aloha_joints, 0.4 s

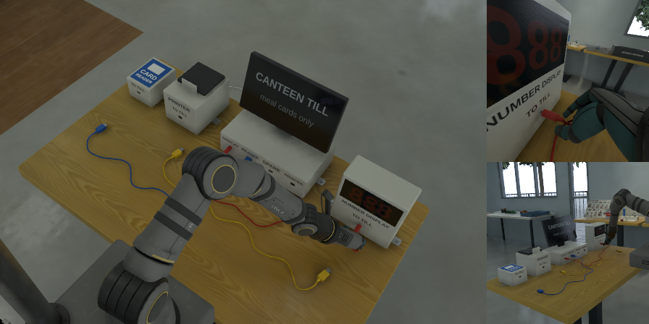R joints -6 59 -33 96 49 -10 48, 569 -255 792, 57 0 -82, 0 -100 0, 9, tips 12 24 104, 13 54 105, 5 37 63. Torso joints 533. Base. Camera -124 -334 1913, 51 32 -80, 58 -82 4
[-0.099, 1.032, -0.571, 1.678, 0.855, -0.169, 0.835, 0.11, 0.012, 0.024, 0.104, 0.013, 0.054, 0.105, 0.005, 0.037, 0.063, 0.533, 0.000, 0.000, 0.000]

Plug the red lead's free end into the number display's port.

[-0.079, 1.033, -0.549, 1.680, 0.838, -0.187, 0.840, 0.02, 0.013, 0.030, 0.104, 0.013, 0.049, 0.105, 0.005, 0.036, 0.062, 0.533, 0.000, 0.000, 0.000]
